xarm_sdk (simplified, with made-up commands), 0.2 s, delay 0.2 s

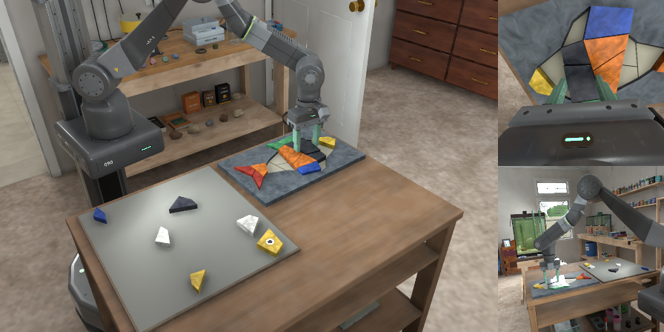R 543 400 36, 0 0 -100, -21 -98 0, 56. Base. Camera 1300 -426 719, -65 52 -56, 64 77 -3
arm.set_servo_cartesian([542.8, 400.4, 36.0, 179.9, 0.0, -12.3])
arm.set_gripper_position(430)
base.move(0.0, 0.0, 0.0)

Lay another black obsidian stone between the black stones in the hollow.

arm.set_servo_cartesian([542.2, 398.5, 35.6, 179.9, 0.0, -12.3])
arm.set_gripper_position(354)
base.move(0.0, 0.1, 0.0)
